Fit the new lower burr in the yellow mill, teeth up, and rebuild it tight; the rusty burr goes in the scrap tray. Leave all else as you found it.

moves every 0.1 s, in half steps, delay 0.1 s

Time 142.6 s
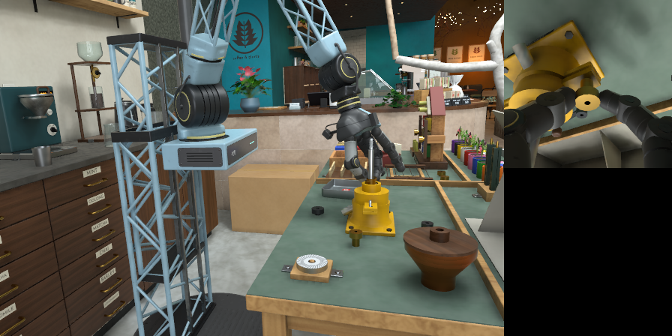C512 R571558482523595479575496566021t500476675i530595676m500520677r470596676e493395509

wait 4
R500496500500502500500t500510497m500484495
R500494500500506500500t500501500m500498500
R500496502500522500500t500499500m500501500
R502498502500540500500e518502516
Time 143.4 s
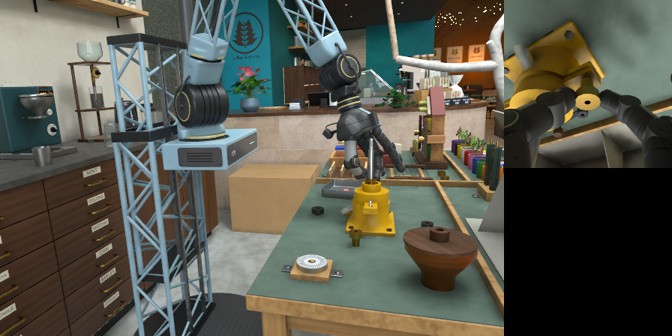C512 R571557482523595478578496563023t500475676i530595677m500522678r470595676e494395510

R502500502500558500500t500499499m500500499
R502500502500572500500
R505500503500584500500t500497499m500502499
R504500501500592500500t500497500m500503499
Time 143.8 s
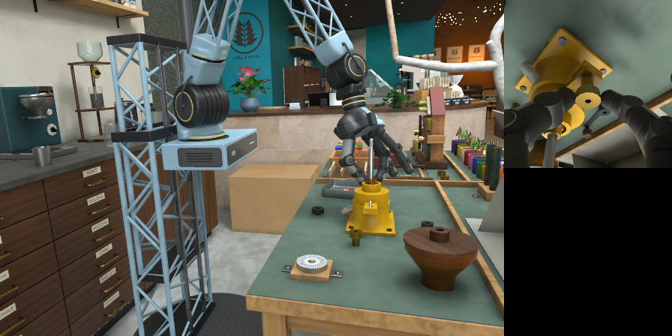C512 R572557482511595471598495522026t500474675i530595677m500523678r470595676e501396514

R506502499500598500500t500497500m500502500
R506500497500600502500i500510495m500502501r500510495e549524491
R506500497500600502500t500499501i500517491m500502501r500517491
R503500495500600500500i500517490r500522486
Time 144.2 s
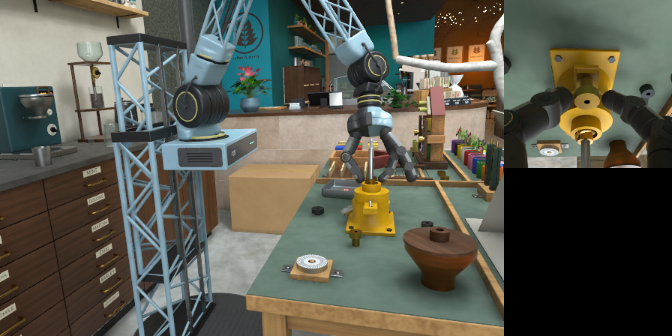C512 R572557482489595471587496451032t500471675i530600674m500526678r470600674e511400513

R504500497500598500500i500514490r500518487e538524483
R504500497500598502500i500510492m500501500r500510492
R501500494500576502500i500511491r500508494
R500502498500538500500i500508493
